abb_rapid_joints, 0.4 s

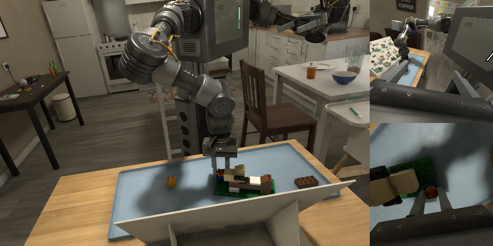R joints 75 63 -115 112 -56 -21 16, 363 -417 43, 0 0 -100, -88 -48 0, 31. L joints 60 33 -40 115 -67 43 -120, 375 54 438, -51 -83 -22, -84 54 -6, 110. Torso joints 836. Camera 743 -934 568, -64 62 -46, 73 68 -10
T_ROB_R: MoveAbsJ [74.8,62.8,-115.0,112.5,-55.8,-20.6,16.1], vmax, fine, tool0;
T_ROB_R: g_MoveTo 30.5;
T_ROB_L: MoveAbsJ [60.2,33.2,-39.7,114.8,-66.5,42.6,-119.7], vmax, fine, tool0;
T_ROB_L: g_MoveTo 110.0;
Set_torso [836.1];

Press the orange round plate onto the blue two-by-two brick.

T_ROB_R: MoveAbsJ [74.0,62.4,-115.0,111.6,-55.1,-20.7,15.6], vmax, fine, tool0;
T_ROB_R: g_MoveTo 21.5;
T_ROB_L: MoveAbsJ [60.4,33.0,-39.8,114.5,-66.6,42.5,-119.8], vmax, fine, tool0;
